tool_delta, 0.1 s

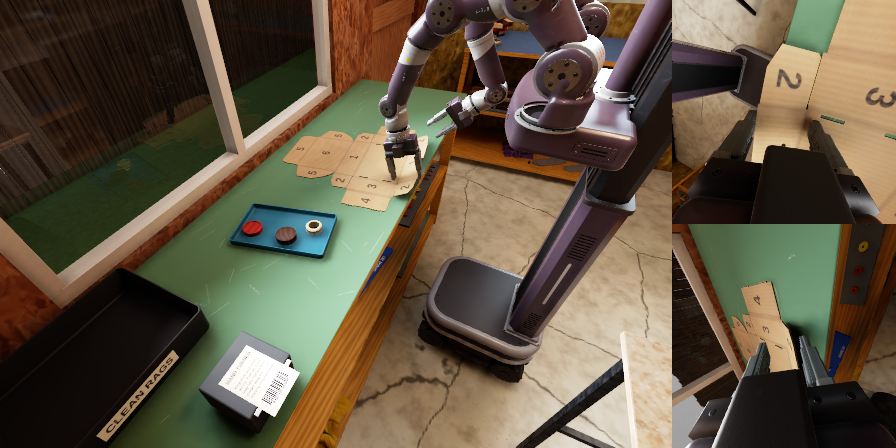R 335 584 1117, -70 67 26, 63 74 -23, 44. L 202 621 889, 25 95 -17, -90 29 31, 74. Base. Camera 648, -3 68 73, 100 4 0

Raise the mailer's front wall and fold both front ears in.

R499500504 L500501501510499500499 B500500500
